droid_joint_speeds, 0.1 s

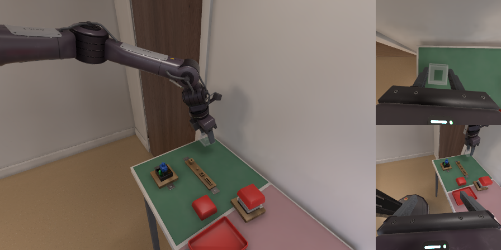R joints 17 89 -27 136 -42 20 -129, 359 -138 220, 12 75 -65, 99 -7 10, 110. L joints 82 34 -101 60 -57 -9 -58, 677 279 71, 34 4 -94, 13 -99 0, 49. Torso joints 808. Camera 373 -240 529, 32 76 -56, 93 -37 2

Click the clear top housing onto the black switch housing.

[0.00, -0.01, 0.00, -0.01, -0.01, 0.00, 0.00, 0.00, 0.19, 0.31, -0.03, 0.49, -0.03, 0.15, -0.54, 0.64, 0.000]
